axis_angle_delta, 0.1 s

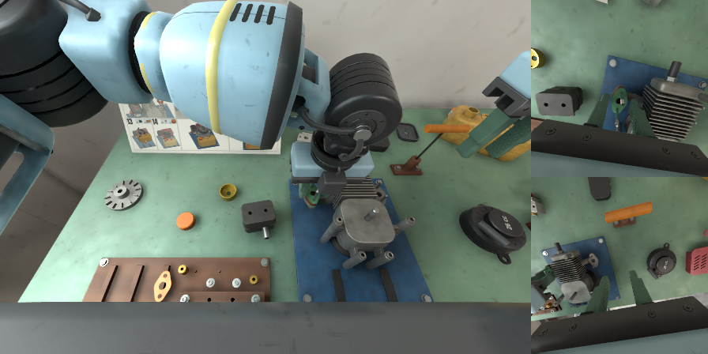R 414 -320 187, 0 0 -100, 2 -100 0, 35. L 413 -96 67, 9 0 -100, 0 -100 0, 36. Base. Head 0 54. Camera 212 0 397, 58 0 -81, 0 -100 0

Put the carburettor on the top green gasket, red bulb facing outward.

right position: 0.7 0.8 -0.4; rotation: 0.00 0.00 -1.00 0.5
left position: 0.0 0.1 1.2; rotation: -0.70 -0.40 0.59 0.1
